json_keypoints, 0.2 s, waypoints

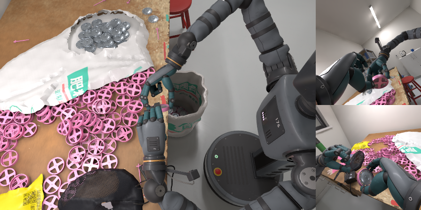R 475 -41 902, -8 76 -65, 100 9 -1, 57, tips 15 9 124, 24 81 125, 6 82 125, -10 42 56, -22 42 50. L 474 1 946, 4 -91 -42, -6 42 -91, 14, tips 17 -26 106, 17 -67 107, 6 -44 74, -10 -40 66, -22 -39 59. Camera 431 276 1511, 7 -46 -88, -100 -4 -6
{"right": {"points": [484.5, -131.7, 979.6, 436.8, -44.6, 901.9, 513.7, -37.4, 901.2], "thumb": [15.2, 9.3, 124.4], "index": [23.8, 81.5, 125.5], "middle": [5.9, 81.6, 125.0], "ring": [-10.0, 42.4, 55.9], "little": [-21.9, 42.0, 50.5]}, "left": {"points": [469.0, 109.9, 996.5, 472.7, 8.5, 930.2, 474.7, -5.9, 961.2], "thumb": [17.1, -26.4, 106.1], "index": [17.2, -67.4, 107.2], "middle": [6.0, -43.7, 74.3], "ring": [-10.0, -40.2, 65.9], "little": [-21.5, -38.7, 59.3]}}

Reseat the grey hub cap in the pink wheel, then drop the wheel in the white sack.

{"right": {"points": [484.6, -131.8, 979.5, 444.2, -44.0, 901.8, 506.5, -38.2, 901.2], "thumb": [17.3, 42.6, 117.9], "index": [21.9, 64.3, 123.2], "middle": [6.0, 64.4, 121.0], "ring": [-10.6, 41.9, 56.5], "little": [-21.5, 42.1, 50.4]}, "left": {"points": [482.4, 96.7, 987.9, 477.4, 0.6, 914.2, 480.6, -16.3, 944.0], "thumb": [17.1, -26.2, 106.2], "index": [17.1, -67.5, 107.3], "middle": [6.0, -43.8, 74.4], "ring": [-10.1, -40.3, 66.7], "little": [-21.1, -38.7, 60.1]}}
